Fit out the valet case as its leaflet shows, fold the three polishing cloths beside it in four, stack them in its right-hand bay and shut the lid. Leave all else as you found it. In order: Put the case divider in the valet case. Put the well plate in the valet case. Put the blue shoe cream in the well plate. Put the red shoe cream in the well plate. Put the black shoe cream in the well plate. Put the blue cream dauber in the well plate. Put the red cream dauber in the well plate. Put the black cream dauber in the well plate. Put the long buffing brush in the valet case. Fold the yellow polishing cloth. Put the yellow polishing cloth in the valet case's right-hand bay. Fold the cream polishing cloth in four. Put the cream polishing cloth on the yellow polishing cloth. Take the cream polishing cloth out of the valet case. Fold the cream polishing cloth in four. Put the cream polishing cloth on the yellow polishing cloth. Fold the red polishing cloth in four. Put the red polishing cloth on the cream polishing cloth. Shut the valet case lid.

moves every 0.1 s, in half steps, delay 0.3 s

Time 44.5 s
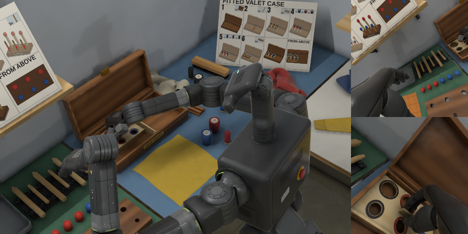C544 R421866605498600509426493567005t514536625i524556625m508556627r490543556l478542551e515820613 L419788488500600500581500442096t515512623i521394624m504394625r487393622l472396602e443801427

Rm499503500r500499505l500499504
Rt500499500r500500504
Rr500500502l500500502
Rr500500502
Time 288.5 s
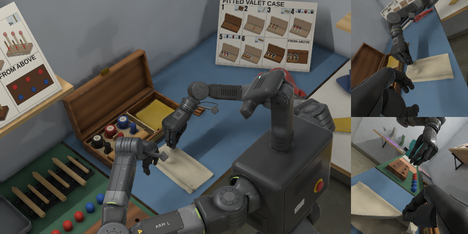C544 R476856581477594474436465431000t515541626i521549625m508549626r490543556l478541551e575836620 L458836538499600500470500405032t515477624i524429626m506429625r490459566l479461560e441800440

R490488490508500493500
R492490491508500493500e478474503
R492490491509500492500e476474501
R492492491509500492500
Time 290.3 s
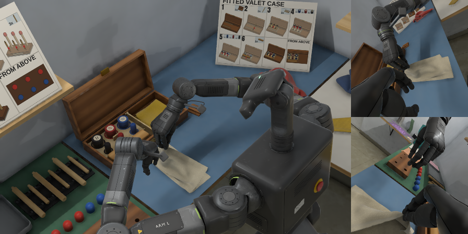C544 R469851575490599490433486427000t515541626i522549625m508549626r490543556l478541551e561825620 L458836538499600500470500405032t515477624i524429626m506429625r490459566l479461560e441800440

L559522539e488502551
R503496500 L565526543e486506557
L565526543e490508568
L565526543e491508569
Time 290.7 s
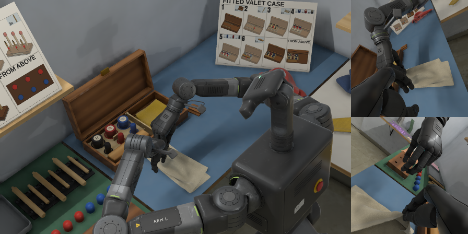C544 R469851575490599490433486427000t515541626i522549625m508549626r490543556l478541551e561825620 L466840544499600500470500405032t515477624i524429626m506429625r490459566l479461560e439800446

L562526544497504500500
L561530543493510502500
L556532542489516507500
L552534541485520509500
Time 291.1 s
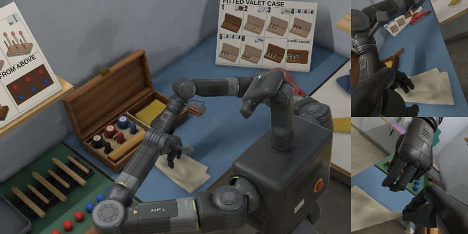C544 R469851575490599490433486427000t515541626i522549625m508549626r490543556l478541551e561824620 L479846554499600499469499405032t515477624i524429626m506429625r490459566l479461560e437801459

L548532540483524509500
L548534540483524509500
L546538536484522508500e525502588
L541542532487520507500
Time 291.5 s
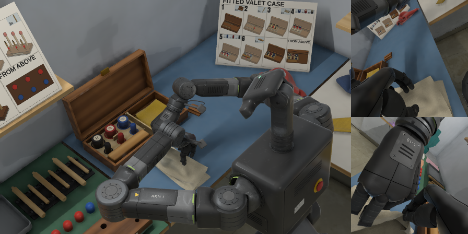C544 R469851576490599490433486427000t515541626i522549625m508549626r490543556l478541551e561825620 L490853562494599491458489410032t515477624i524429626m506429625r490459566l479461560e437803478

L525548520493514505500
L514554508496506502500
L504546501
L501534498
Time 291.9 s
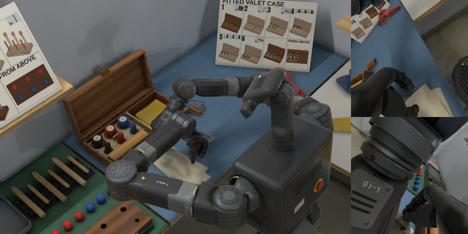C544 R469851576490599489433486427000t515541626i522549625m508549626r490543556l478541551e561825620 L499862569487597481446477419032t515477624i524429626m506429625r490459566l479461560e442804497

L501518498
hold
hold
hold
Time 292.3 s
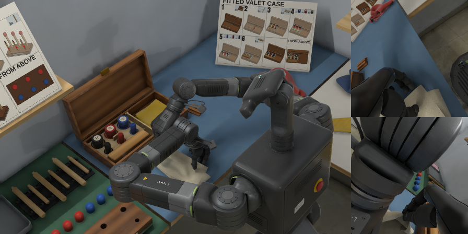C544 R469851576490599489433486427000t515541626i522549625m508549626r490543556l478541551e561825620 L499871570486597480445476420032t515477624i524429626m506429625r490459566l479461560e444809500

hold
hold
L500498497
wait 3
Lt500495500i500506500m500504500
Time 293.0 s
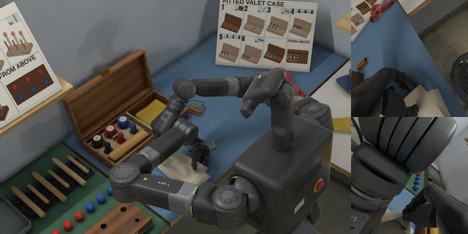C544 R469851576490599489433486427000t515541626i522549625m508549626r490543556l478541551e561825620 L499871570486597480445476420032t515477624i524429626m506429625r490459566l479461560e444810500

hold
Li500506499m500504500
Lt500496500i500506499m500504500
Li500505500m500504500
Lt500497500m500504500
Lt500497500i500504500m500504500
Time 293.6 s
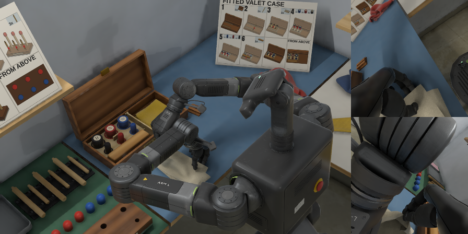C544 R469851576490599489433486427000t515541626i522549625m508549626r490543556l478541551e561825620 L499871570486597480445476420023t515472624i524435625m506433625r490459566l479461560e444810500

Lt500496500i500505500m500504500
Lt500496500i500505500m500505500
Lt500496500i500505500m500505500
Lt500496500i500505500m500505500
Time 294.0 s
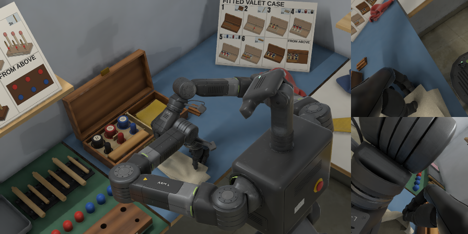C544 R469851576490599489433486427000t515541626i522549625m508549626r490543556l478541551e561825620 L499871570486597480445476420014t515469624i524441625m506438625r490459566l479461560e444810500

Lt500496500i500505500m500505500
Lt500496500i500506499m500505500
Lt500496500i500505499m500505500
Lt500495500m500505500
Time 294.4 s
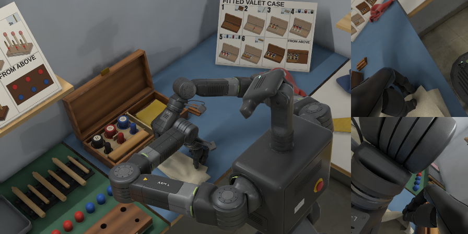C544 R469851576490599489433486427000t515541626i522549625m508549626r490543556l478541551e561825620 L499871570486597480445476420003t515464624i524447626m506444625r490459566l479461560e444810500

Lt500494500m500505500
hold
Lt501485495i497507497m500507496r500500499l500500499
Lt503473489i495512495m499513492r500500497l500500497
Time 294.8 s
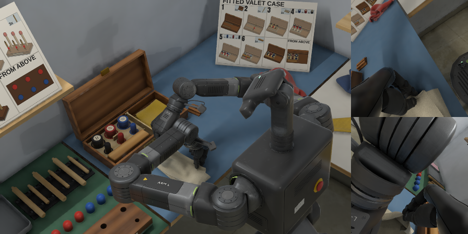C544 R469851576490599489433486427000t515541626i522549625m508549626r490543556l478541551e561825620 L499871570486597480445476420000t515462625i525451625m506449626r490459566l479461560e444810500

Lt504464482i494516492m498517489
Lt505465483r500500497l501499497
Lr500500497l501499498
Ll501499498
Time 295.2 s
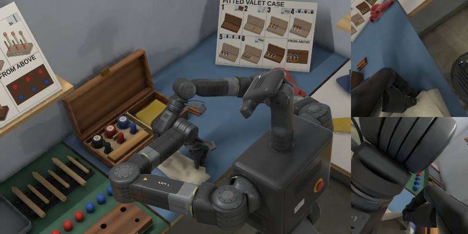C544 R469851576490599489433486427000t515541626i522549625m508549626r490543556l478541551e561825620 L499871570486597480445476420000t514461626i524453625m506450626r490459564l478461558e444810500

Lr500500497l500500498
Ll500500498
Lr500499497l500500498
Ll500499498
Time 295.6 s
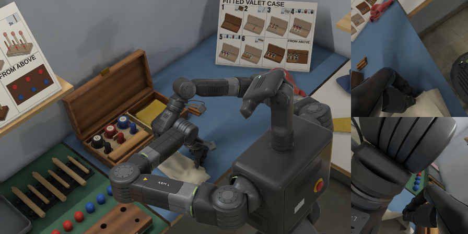C544 R469851576490599489433486427000t515541626i522549625m508549626r490543556l478541551e561825620 L499871570486597480445476420000t514460625i523452625m506451626r490459561l479460555e444810500

Lr500499498l500499498
Lr500499498
hold
R503502502499500502500 L501496496503502500500r499499499
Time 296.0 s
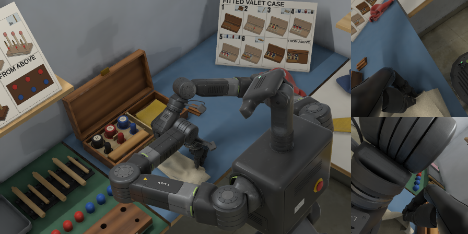C544 R469851576490599489433486427000t515541626i522549625m508549626r490543556l478541551e561825620 L499871570486597480445476420000t514460625i523452625m506451626r490458557l478459552e444810500

R507506508496500502500 L501492493504504498500
R510510513495500503500 L500490487505506497500
R509512517493500505500 L502488484505506497500
R511514519491500508500 L502486481507508495500
R513516523490502510500 L500484480508508493500
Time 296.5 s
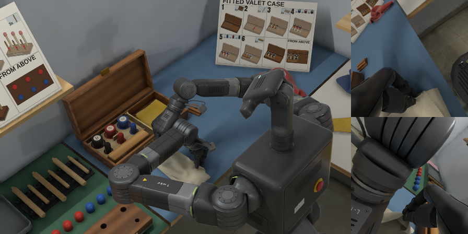C544 R470851576489599488433484427000t515541626i522549625m508549626r490543556l478541551e562826620 L499871569487597481444477420000t514460625i523452625m506451626r490458556l478458551e443810499

R515518522491500508500 L500484477508508493500
R514516521491500508500 L502484478507508495500
R513516523491500508500 L500486480507508495500
R512514520494500508500 L501488483505508494500
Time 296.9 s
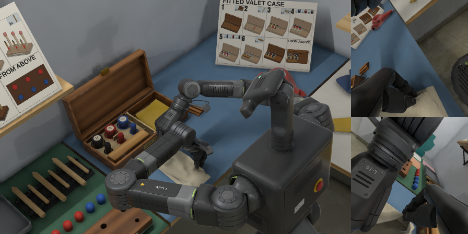C544 R472855581484597482434476429000t515541626i522549625m508549626r490543556l478541551e567830620 L499868566489599487439483423000t514460625i523452625m506451626r490457556l478458551e441810493

R509510515495500506500 L501490486504506495500
R505508509496500505500 L500492490502504497500
hold
hold
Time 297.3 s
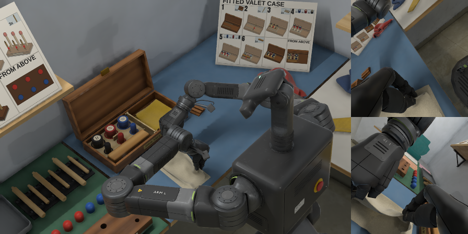C544 R474858585479595477436468430000t515541626i522549625m508549626r490543556l478541551e573835620 L499866562493599492434489426000t514460625i523453625m506451626r490457556l478458551e440811487

L501498498
hold
hold
hold
hold
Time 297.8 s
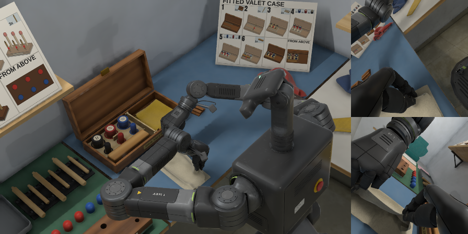C544 R475860586477594475436466431000t515541626i521549625m508549626r490543556l478541551e575836620 L499865561494600493433491427000t514460625i523453625m506451626r490457556l478458551e439811485

hold
R500496497
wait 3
Rt502522492i499490496m498491495
Rt501518494i500492497m498493496
Rt501515495i500493497m498494497
Rt500513496i499495498m498495497
Rt500512497m499495498r500500501l500500501
Rt500511497i499497499m499496498r500499502l500499502
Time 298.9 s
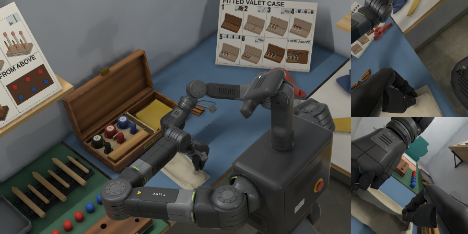C544 R474859586477594475436466431000t516540626i523549625m508549626r490543556l478541551e574836620 L499865561494600493433491427000t514460625i523453625m506451626r490457556l478458551e439811485

Rr500499503l501499503
Rt500510497i499497499r500499504l501499503
Rm499497498l501499503
Rt500509497i499497499r500499503
R500498500l500500502
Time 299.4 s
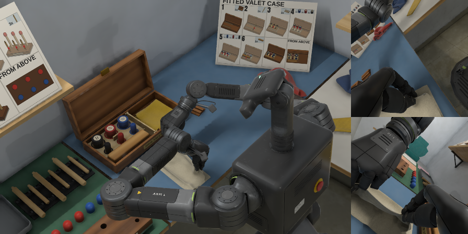C544 R474859586477594475436466431000t516539626i524548625m507549626r490542558l478541553e574836620 L499865561494600493433491427000t514460625i523453625m506451626r490457556l478458551e439811485

R499498502r500500502
R495498503t500509498m500497499
R491496505l500500501
R489496507
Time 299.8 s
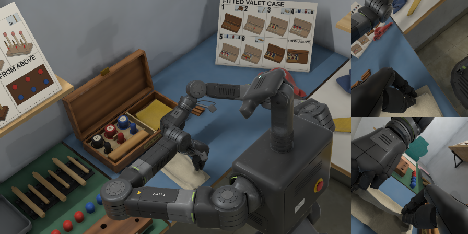C544 R474859586477594475436466431000t515539626i524548625m506549626r490541562l479540556e574836620 L499865561494600493433491427000t514460625i523453625m506451626r490457556l478458551e439811485

R488498509i499497499r500500501
R490498510
R490496510
R490496510
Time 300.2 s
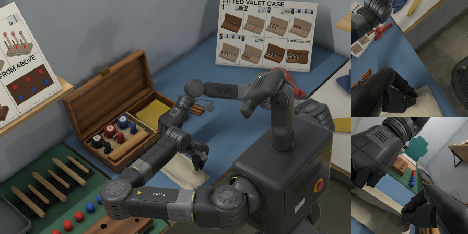C544 R472859588477594475436466431000t516539626i525549625m507549626r490541563l479540557e573836620 L499865561494600493433491427000t514460625i523453625m506451626r490457556l478458551e439811485

R491496508
hold
hold
Rl500499501
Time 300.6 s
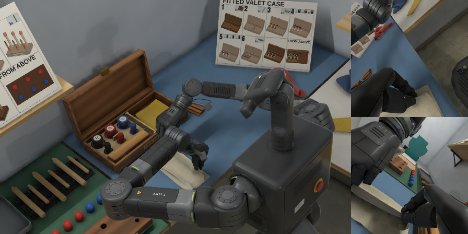C544 R470860589478594474436466431000t518539627i525550626m507549626r490541564l479540557e570836619 L499865562494600494433491427000t514460625i523453625m506451626r490457556l478458551e439811485

hold
R498496506
R502496501t497513496i497493498m499495498e505494504 Lt505467484m499515491
R513494490t498523492i496489496m499491495r500500499l501501498e515496507 Lt505468484
R519494482t499533486i494485493m498487492r500500497e518500506 L505496491i496514493
R509492482t500536484i493483492m498486491l501501497e506500502 L496484486501500498500t505469485m499514491
R494488482r499500497 L485472480
